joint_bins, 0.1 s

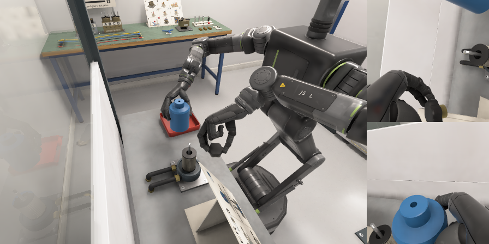R joints 63 51 -69 116 -129 45 -92, 486 -64 206, 2 72 -70, 100 -3 0, 73, tips 14 3 125, 24 92 126, 6 92 125, -10 42 57, -22 41 52. L joints 112 48 -104 128 54 -78 41, 461 190 273, 29 46 -84, -84 54 0, 35, tips 15 -20 124, 24 -70 125, 6 -71 125, -10 -43 56, -22 -42 51. Torso joints 337. Base. Camera 680 515 709, -26 -70 -66, -94 34 0

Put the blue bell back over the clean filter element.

136 119 129 124 136 134 124 157 128 128 128 128 128 128 128 128 128 128 128 128 128 128 128 128 128 128 128 128 128 128 55 128 128 128 128 128 128 128 128 128 128 128 128 128 128 128 128 128 128 128
